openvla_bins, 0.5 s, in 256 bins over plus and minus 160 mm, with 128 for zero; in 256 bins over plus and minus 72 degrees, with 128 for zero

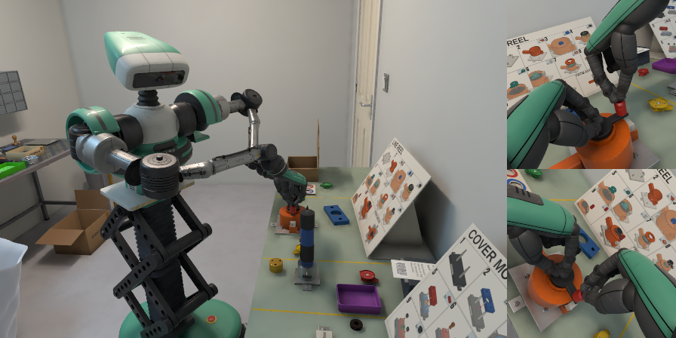R 132 109 1174, 4 94 35, 93 -17 33, 0, tips 15 44 124, 24 52 125, 6 53 125, -10 41 60, -21 41 55. L 132 112 1237, 24 94 -23, -85 32 41, 0, tips 15 -41 124, 23 -50 125, 7 -50 125, -10 -41 60, -21 -41 55. Base. Camera 621, -5 -94 -33

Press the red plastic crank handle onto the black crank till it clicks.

128 128 128 128 128 128 0 128 128 128 128 128 128 128 128 128 128 128 128 128 128 128 127 129 129 128 128 128 0 130 115 122 126 134 125 127 134 125 128 127 126 128 127 127 128 128 128
